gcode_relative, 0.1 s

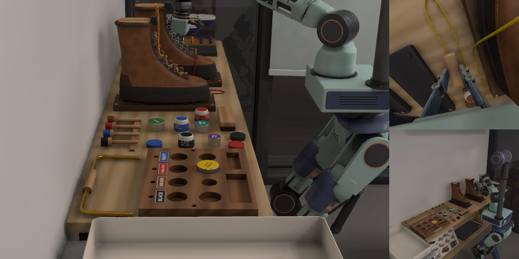R 544 -482 41, 10 -2 -99, 16 99 0, 31. Base. Camera 524 1905 687, -2 -93 -37, -100 2 1

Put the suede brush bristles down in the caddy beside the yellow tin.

G91 G1 X0.0 Y0.9 Z6.9 A0.0 B0.0 C0.0 S22.6
